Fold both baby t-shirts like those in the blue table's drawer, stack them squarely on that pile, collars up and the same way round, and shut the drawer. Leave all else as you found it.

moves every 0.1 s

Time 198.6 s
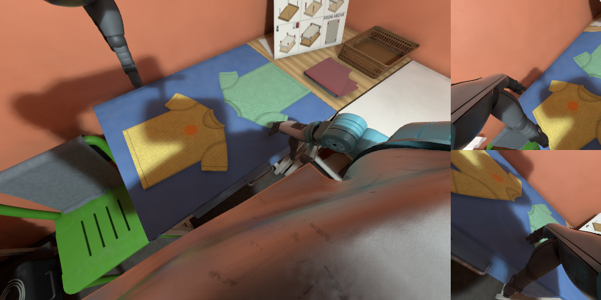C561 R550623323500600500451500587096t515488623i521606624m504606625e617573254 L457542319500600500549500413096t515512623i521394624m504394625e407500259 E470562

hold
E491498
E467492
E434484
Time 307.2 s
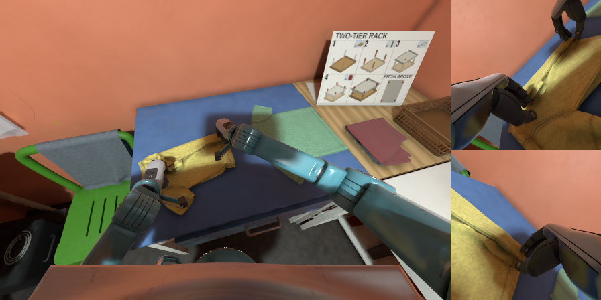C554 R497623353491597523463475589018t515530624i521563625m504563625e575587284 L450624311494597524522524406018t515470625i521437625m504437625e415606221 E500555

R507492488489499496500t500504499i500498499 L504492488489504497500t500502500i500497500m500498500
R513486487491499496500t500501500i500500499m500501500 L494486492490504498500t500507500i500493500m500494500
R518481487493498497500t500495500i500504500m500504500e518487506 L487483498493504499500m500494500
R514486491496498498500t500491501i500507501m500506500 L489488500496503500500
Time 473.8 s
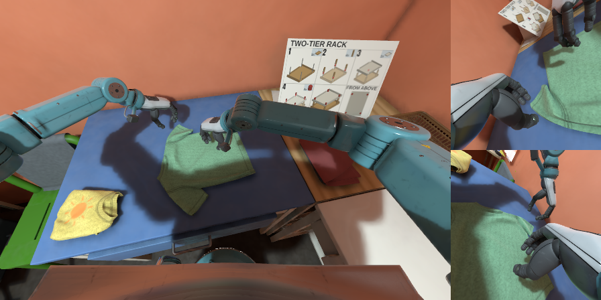C554 R491614341498600501424498565034t515522624i521571626m504572626e577562299 L444615367503600502429503430034t515478624i521428625m504428625e392556287 E500555

R530500530500518500500e512497498 L507499509500489501500
R530500530500518500500 L508498510501490501500
R530500530500518499500 L508499510500490500500e507495507
R530500530500517499500 L508499509500490500500
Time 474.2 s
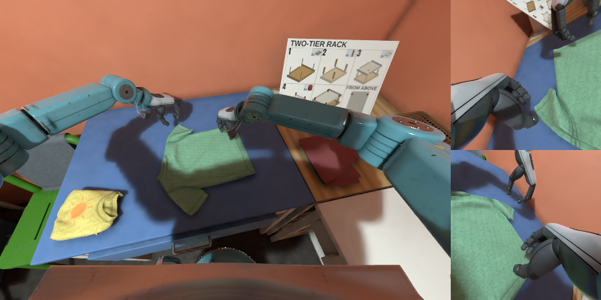C554 R502614352499600501441499581034t515522624i521571626m504572626e582561298 L447614370502600502439503421034t515478624i521428625m504428625e395555290 E500555

R530500530501517500500 L508498510500490500500
R529500528501516500500 L507499509500490501500
R519500517500511499500 L504499506
R507500507
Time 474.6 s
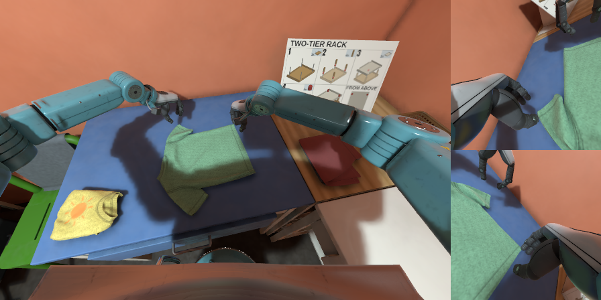C554 R513614363499600501460499592034t515522624i521571626m504572626e583561298 L449614374501600502449502414034t515478624i521428625m504428625e398554292 E500555

hold
hold
hold
R492510511500503500500 L502511499499501500500
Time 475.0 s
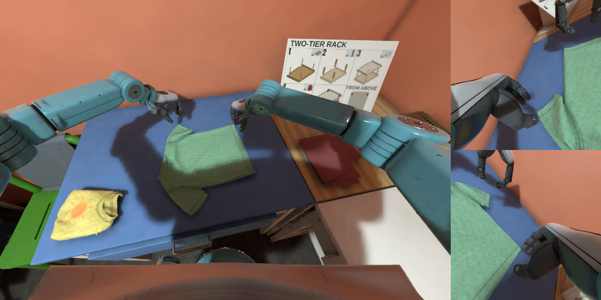C554 R513614363500600501460499592034t515522624i521571626m504572626e583561298 L449614374501600502449502414034t515478624i521428625m504428625e398554292 E500555

R484520522499506500500 L503521498499502500500
R480526528499507500500 L504527499498503501500
R482525527499507500500 L503525499499504501500
R488520517 L503519499
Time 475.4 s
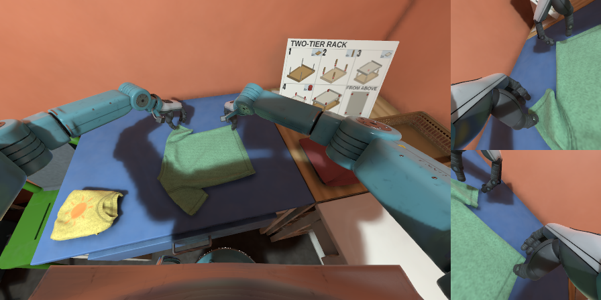C554 R506624374500600499469501595034t515522624i521571626m504572626e567564301 L451624373500600500445500416034t515478624i521428625m504428625e401558293 E500555

R495515506 L501514499
R500512501 L500511500
R501510500t500502500i500498500m500497500 L500510499t500498500i500502500m500503500
R500506499t501505499i500496499m500498499 L499506499t500497500m500502500
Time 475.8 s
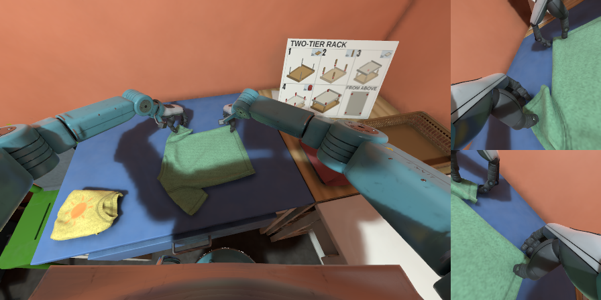C554 R505628375500600500469500595033t515522624i521570625m504570626e563566300 L451628373500600501445501417033t515477624i521429625m504430625e403561293 E500555

R500503497t500502500i500498500m500498500 L498502498t501490498i499506499m500503499
R501503497t501504500i500497500m500498500 L498503497499500500500t500496500i500504500m500503500
R501503497t502513498i500492499m500495499 L498503497t501490498i500506499m500504499
R502503496t501502501i500496500m500496500 L498502496t502479494i500512497m501508498
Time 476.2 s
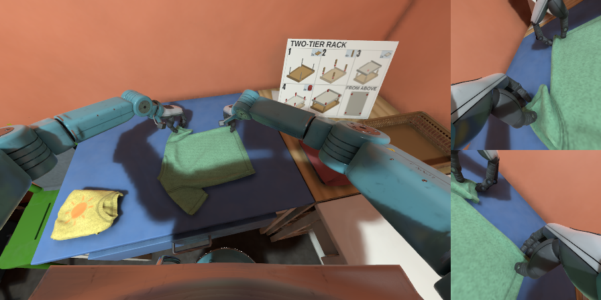C554 R505628373500600500469500595022t515529624i521564625m504566625e564566300 L450628372500600500445500417019t515469623i521436624m504434625e402561293 E500555

R502503496t501498500i500496500m500495500 L497502496t503469487i499520493m501512496
R501503497t501501500i500499500m499500500 L497501497t503474489i499517494m501511497
R501503496t502514496i499490497m500495498 L498500497t502483493m500508498
Rt503525491i499483494m500492497 L499500498t502486494i500512496m500504499
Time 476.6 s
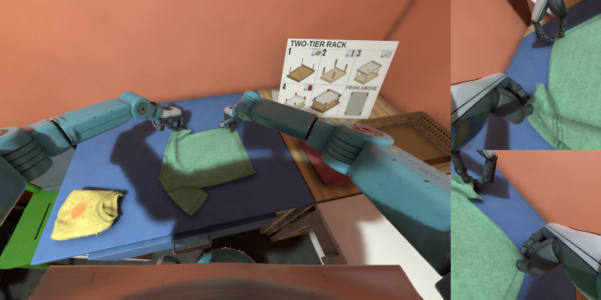C554 R506629372500600500469500595008t515537622i521557623m504562624e566567300 L449629371500600500445500416000t517456620i521442623m505443623e400561291 E500555

Rt504527489i499483493m501491496 Lt501490496i500511496m500503499
Rt502517493i500489496m500494498 Lt500495499i499508498m500502500
Rt502517492i500487495m500496499 Lt500494498i499509498
Rt503520491i499485494m500495499 Lt501483492i499516494m500506498
Rt503522490i498483493m500494499 Lt502478489i499519492m500508497
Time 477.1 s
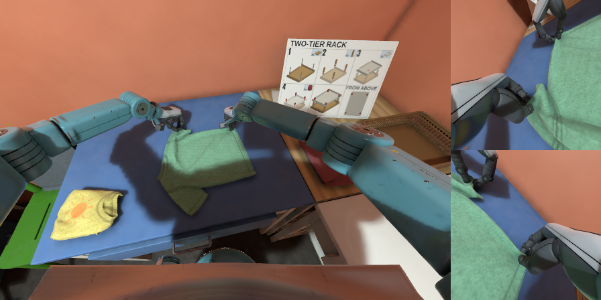C554 R506629372500600500469500595000t516543621i522555623m504556622e566567300 L449629371500600500445500417000t517456621i521442624m504444623e400561291 E500555

Rt503523489m500494498 Lm500508497
Rt504523489i501481492m500493498 Lt502478489i499520492
Rt505524488i503480491 Lt502477488i499521491m501508497
R501501500501500499500 L499500500501499500500t502477488
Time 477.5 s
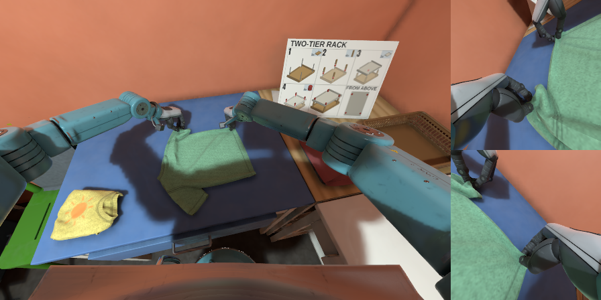C554 R506629372499600500469500595000t513543621i516555624m504554623e566567300 L449629371500600500445500417000t518454621i527445624m504447623e400561291 E500555

R502497500504500500500t506525488i503480491m501493497 L496494501503496498500i493517492m501508496
R501493499507500502500i502479491e514500499 L492488501506494497500i495519491
R501490498509500503500t505526487e517500498 L490483502508492495500t502477488m500509496e481494489
R500490498509500503500i498479490m501492497 L491484501508492495500
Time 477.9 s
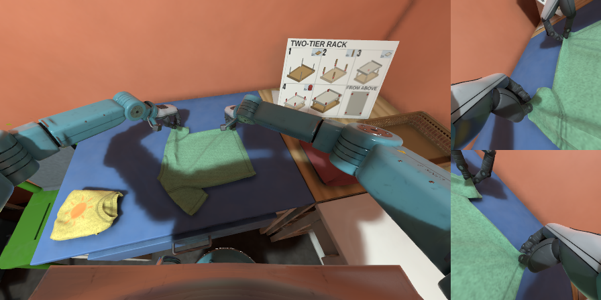C554 R506626371498600508470491595000t516544622i522553624m504553623e571567299 L447624371504600507452508413000t516454621i518442625m505447623e395559288 E500555

R500493499t504526487 L494489501506495497500i501523490
hold
Ri497479490m500492496
Rt504526486 Lt500476487m500506497
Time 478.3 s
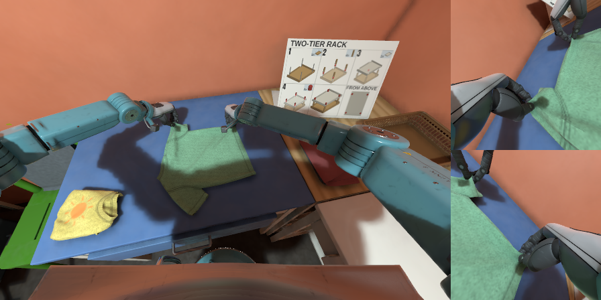C554 R506624371496599513470487594000t516544622i522553625m504553624e573567298 L445622371506599513456514411000t520454621i524443626m505452622e392559286 E500555

Rm500491496 Li496523489
Rt504527486
hold
Ri496479489m501491495 Lt501476487
Ri496478489 Li498524489
Rt504528485
R500499499501500501500 L500495498501499499500
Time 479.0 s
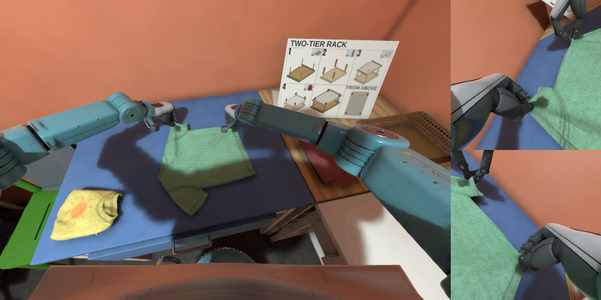C554 R506624371496599513470487594000t515544622i522553625m505552624e573567298 L445622372506599513456514411000t518453621i521442626m504452622e392559286 E500555

R500494497503500501500 L500481494503495498500
R501489494504500501500 L499467489506492498500i499525488m501505498
R501486493504500501500 L500459487508491497500
R501488494504500501500 L500464488507491497500
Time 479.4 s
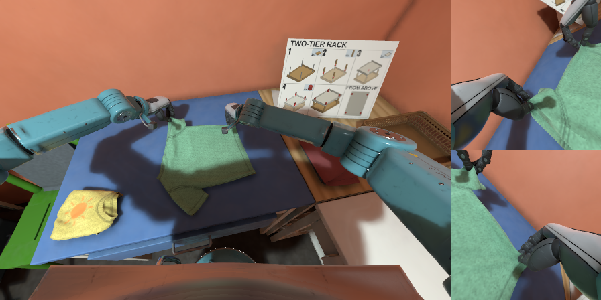C554 R506620370495598517470482594000t515544622i522553625m505552624e576568297 L445610368508598521465522409000t518453621i521442626m504452622e386558281 E500555

R500494496 L500480493504495498500t501476487
L500493498
L500500500500500500500
L500500500
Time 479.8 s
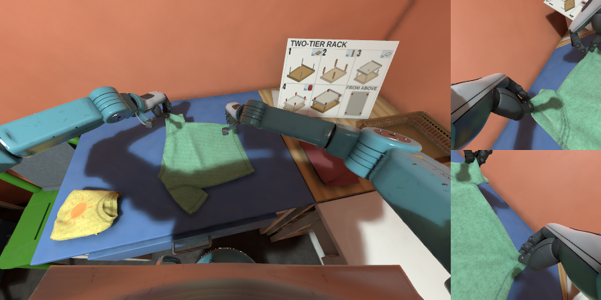C554 R506619369494598519470480593000t515544622i522553625m505552624e578568297 L445605366508597525470526408000t519453621i521442626m504452622e384557279 E500555

L500500500t501476487i498525488
hold
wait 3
L492491496
L488485493
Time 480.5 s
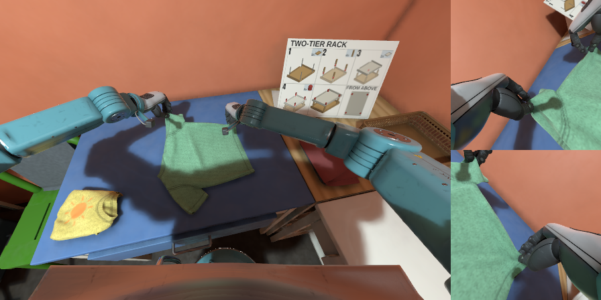C554 R506619369494598519470480593000t515544622i522553625m505552624e578568297 L445605366508597525469526408000t519453621i521442626m504452622e383557278 E500555

L504499497i498526488
L522517503
R501501501 L507507502e504501504
L484486497
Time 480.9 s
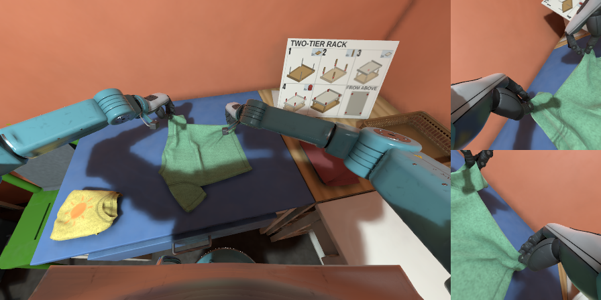C554 R506619369494598519470480593000t515544622i522553625m505552624e578568297 L448606366508597524469526408000t519453621i521442626m504452622e385558279 E500555

L493493498
L518516502
L515514504
L496495500
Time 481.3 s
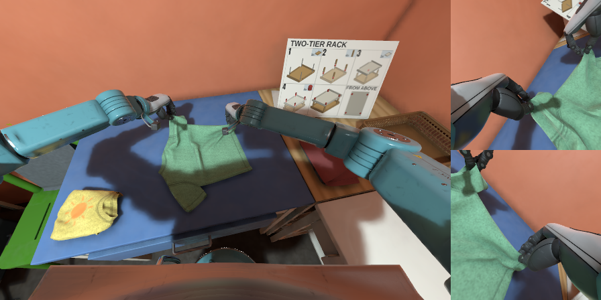C554 R506619369494598519470480593000t515544622i522553625m505552624e577568296 L448607366508597524469526408000t519453621i521442626m504452622e385558279 E500555

L489489497
hold
hold
L500500501
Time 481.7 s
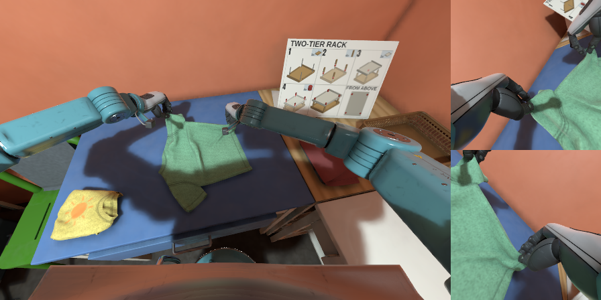C554 R506619369494598519470480593000t515544622i522553625m505552624e578568297 L446604365508597525470526408000t519453621i521442626m504452622e384557278 E500555

hold
hold
L500500500
hold
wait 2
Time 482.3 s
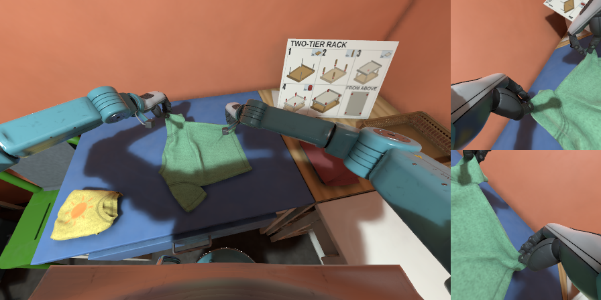C554 R506619369494598519470480593000t515544622i522553625m505552624e578568297 L445604365508597525470526408000t519453621i521442626m504452622e384557278 E500555

R501488495500498501500 L502485489500502500500
R502476489500495501500 L504469478499504500500
R503468486500494500500 L504460472499505500500
R502470485500494500500e517483502 L504462471499505501500
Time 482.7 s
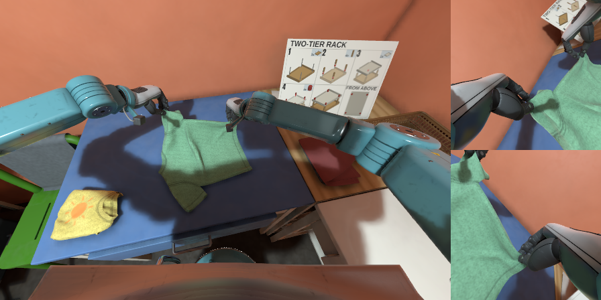C554 R507609365492598519464479591000t515544622i522553625m505552624e582565297 L447592357509597524465526410000t519453621i521442626m504452622e380552275 E500555

R502470487500493500500 L504462472499505501500
R503470485500493500500 L505462472499505500500e489479490
R505467479500492500500 L507462467498506500500
R506465472499491500500 L508463462497507501500
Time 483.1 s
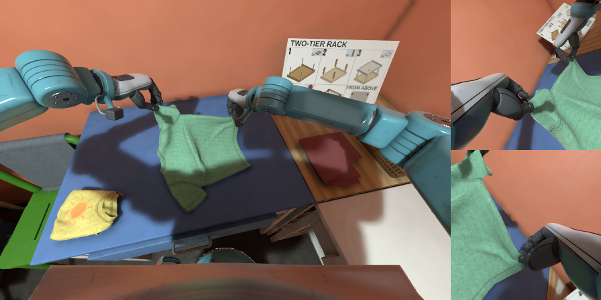C554 R508596357490598519454479586000t515544622i522553625m505552624e590558296 L449576344510597522458524413000t519453621i521442626m504452622e375544270 E500555

R507464469499490500500 L508464459497507501500
R507467470499491500500 L508466461497507501500
R504479481500494500500 L505479475498505501500
R501492492 L502492490
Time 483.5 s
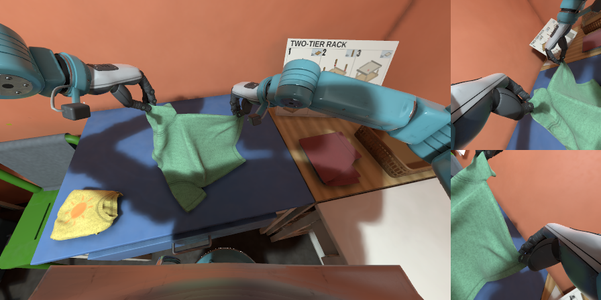C554 R510585347488598518446479581000t515544622i522553625m505552624e598552294 L452565331510598519451521416000t519453621i521442626m504452622e372538267 E500555

hold
hold
hold
hold
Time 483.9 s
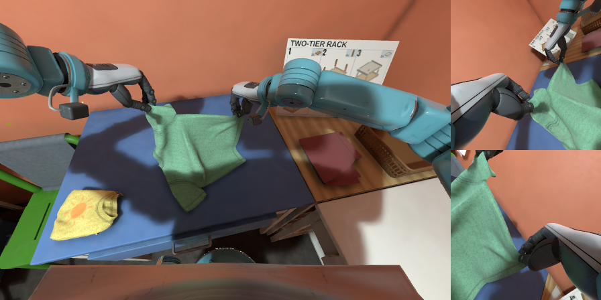C554 R510585347488598517446479581000t515544622i522553625m505552624e598551294 L452565331510598518451521416000t519453621i521442626m504452622e372538266 E500555

hold
hold
hold
R498500514 L496500519
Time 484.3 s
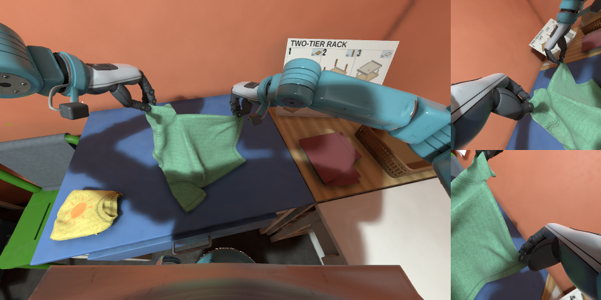C554 R510585347488598517446479581000t515544622i522553625m505552624e598551294 L452565331510598518450521416000t519453621i521442626m504452622e372538266 E500555

R496501520 L494500529
R501503494e503498498 L502503492
R507504466 L510504451
R503499488 L503499483
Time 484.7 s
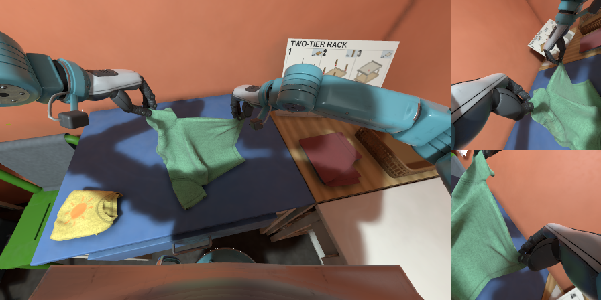C554 R511586344488598517446479581000t515544622i522553625m505552624e599551293 L452566328511598518451521416000t519453621i521442626m504452622e371538265 E500555

R495497525 L492497536
R497501513 L497502517e502498505
R505504476 L508503464
R503498487 L503497483
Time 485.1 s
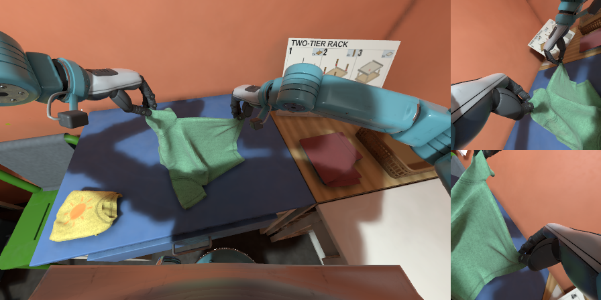C554 R511586343488598517446479581000t515544622i522553625m505552624e599552294 L453565326511598518450521416000t519453621i521442626m504452622e371538266 E500555

R496496524e488493509 L492496535
R497502513 L496503518
R506504474 L508504462
R506497473 L508497463
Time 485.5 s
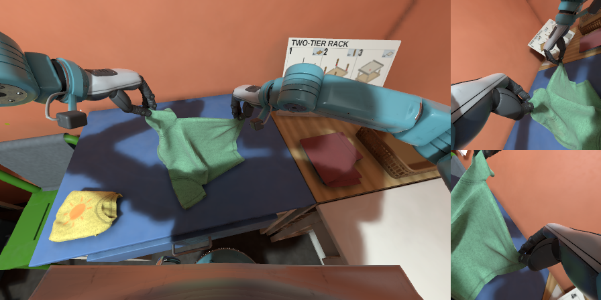C554 R511585342488598518446479581000t515544622i522553625m505552624e599551294 L453565325511598518450521416000t519453621i521442626m504452622e371538265 E500555

R499495504 L498495507
R495500521 L494500528
hold
R500498498500500500500 L501497499
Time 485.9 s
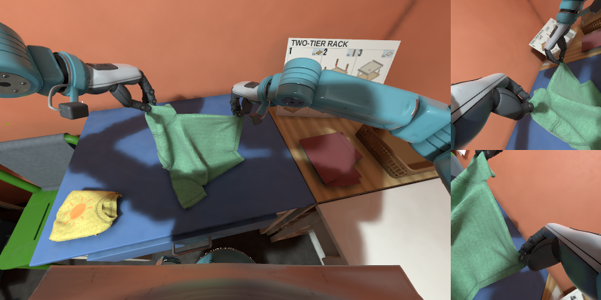C554 R510585346488598517446479581000t515544622i522553625m505552624e598551293 L452565330511598518450521416000t519453621i521442626m504452622e372538266 E500555

L500498498
hold
hold
hold
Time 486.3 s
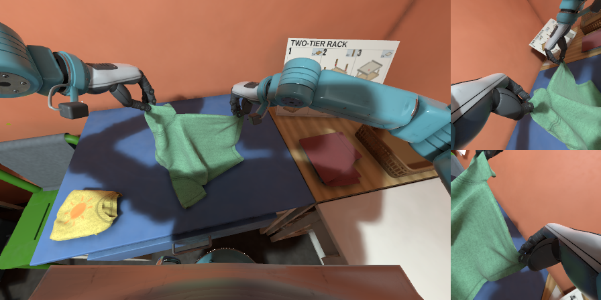C554 R510585346488598517446480581000t515544622i522553625m505552624e598551294 L452565331511598518451521416000t519453621i521442626m504452622e372538266 E500555

hold
R500500501
hold
hold
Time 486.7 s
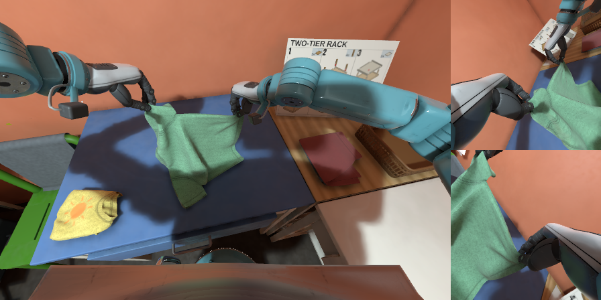C554 R510585347488598517446479581000t515544622i522553625m505552624e598551294 L452565331511598518451521416000t519453621i521442626m504452622e372538266 E500555

hold
hold
hold
hold
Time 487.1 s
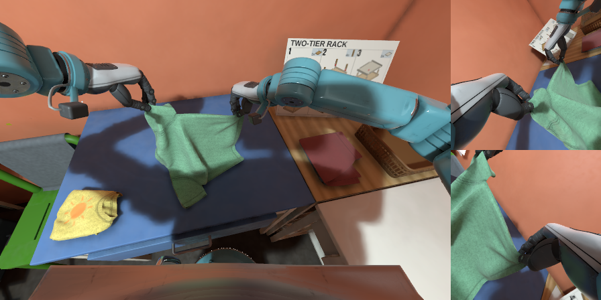C554 R510585347488598517446479581000t515544622i522553625m505552624e598551294 L452565331511598518451521416000t519453621i521442626m504452622e372538266 E500555

hold
hold
hold
hold
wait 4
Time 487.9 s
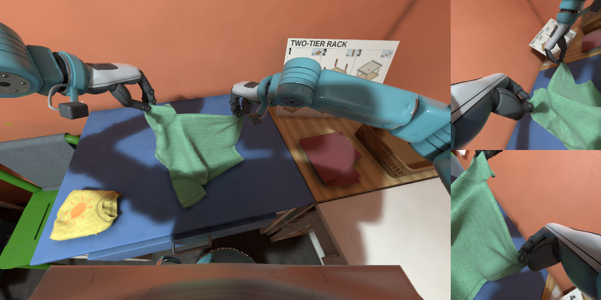C554 R510585347488598517446479581000t515544622i522553625m505552624e598551294 L452565331511598518451521416000t519453621i521442626m504452622e372538266 E500555

R508499505500501500500 L507503505500501500500
R515498509500502500500 L513506509e509501515
R519497512500502500500 L517508511500502500500
R519496512500502500500 L516507511500502500500
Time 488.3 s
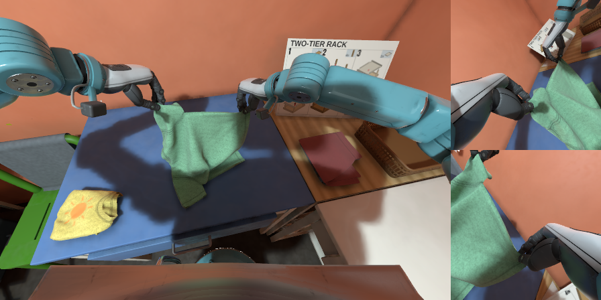C554 R516584350489598517448480583000t515544622i522553625m505552624e600550293 L457567334511598518449521417000t519453621i521442626m504452622e375539271 E500555

R518496512500503500500 L516508511500502500500
R518497512500503500500 L516507511500502500500
R519497511500502500500 L516507511
R518497511501502500500 L515507510500502500500
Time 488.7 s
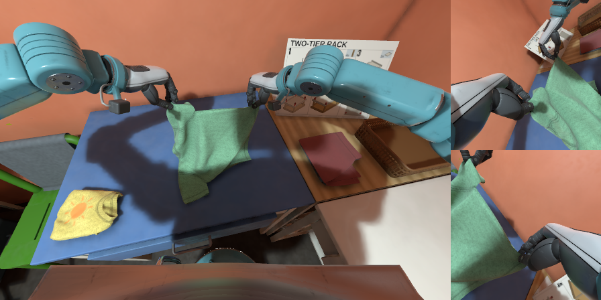C554 R524583355490598518451480585000t515544622i522553625m505552624e604549291 L463570339511598517447520418000t519453621i521442626m504452622e380542278 E500555

R511498507 L510504506
R504500502500501500500
R500500500
L499500500
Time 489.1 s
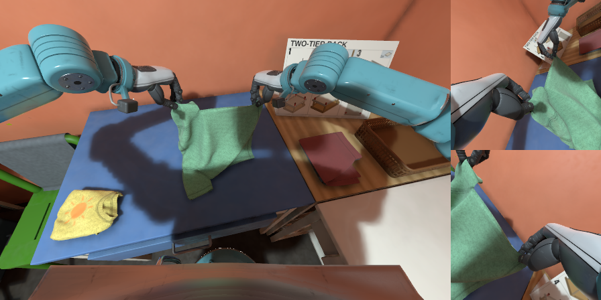C554 R526582356490598518452479585000t515544622i522553625m505552624e605548290 L465571340511598517446520418000t519453621i521442626m504452622e382542280 E500555

hold
hold
hold
hold
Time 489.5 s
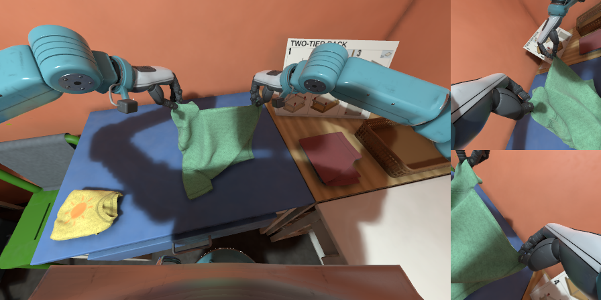C554 R526582356490598518452479585000t515544622i522553625m505552624e605548290 L465571340511598517446520418000t519453621i521442626m504452622e382542280 E500555

hold
hold
hold
R495514505500502500500 L494508514500498500500
R490527509500504500500e488511506 L488516527500497500500
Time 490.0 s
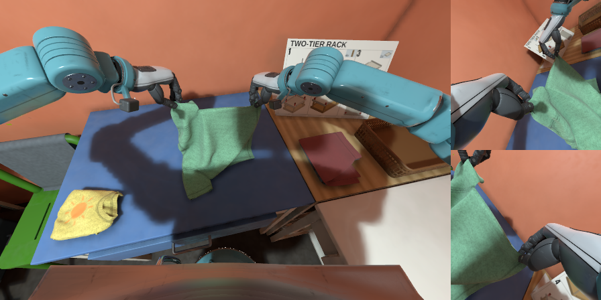C554 R524586358490598518453479586000t515544622i522553625m505552624e604549291 L463573344511598517447520417000t519453621i521442626m504452622e382543281 E500555

R487535512500504500500 L485521534500496500500
R487534512500505500500 L485520534501496500500
R487535511500505500500 L485520533501496500500
R488534511501505500500 L485521533501496500500
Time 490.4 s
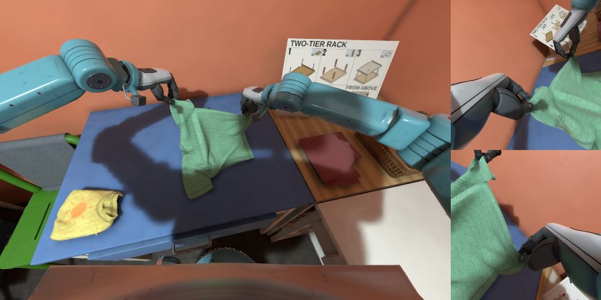C554 R519600362491598518459480589000t515544622i522553625m505552624e597556293 L457582358510598518452521415000t519453621i521442626m504452622e384547282 E500555

R491531513501504500500 L488526528501497499500e507508505
R493526514501503500500 L491532524501498499500e507510504
R495524514501503500500 L493535521502498499500
R495524514501504500500 L493536520502498500500
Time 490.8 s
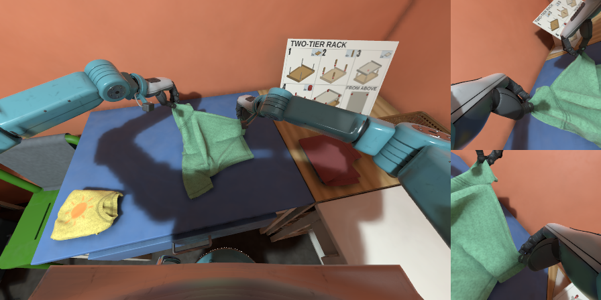C554 R516610368492598520463479591000t515544622i522553625m505552624e590563295 L454593367511598519455522414000t519453621i521442626m504452622e387551284 E500555

R495524515501504500500 L493536521502498500500
R495523516501503501500 L493536521502498499500
R496521515502503501500 L495539518502498499500
R496518514503503501500 L496541515503498499500
